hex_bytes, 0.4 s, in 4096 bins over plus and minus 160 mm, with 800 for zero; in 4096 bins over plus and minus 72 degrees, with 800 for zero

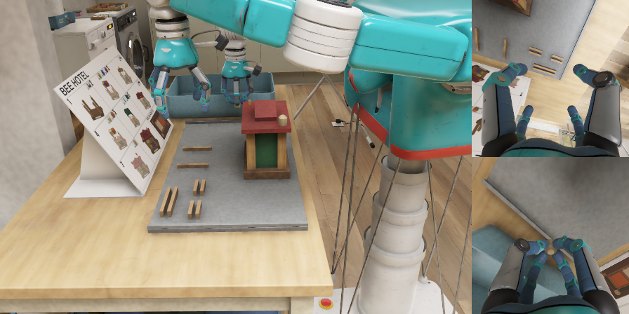R -14 427 1237, 0 100 -1, -100 0 3, 13, tips 0 -13 122, 14 0 122, 0 14 122, -13 0 122. L -116 271 778, 1 100 0, 88 0 -47, 92, tips 0 52 123, 53 0 123, 0 -52 123, -53 0 123. Base. Camera 515, -2 45 89, 100 4 0

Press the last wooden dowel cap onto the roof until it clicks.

81E7FF449800800800FFF80080080080080080080080080080080080080080080080080080045B800800800800800800800800800800800800800800800
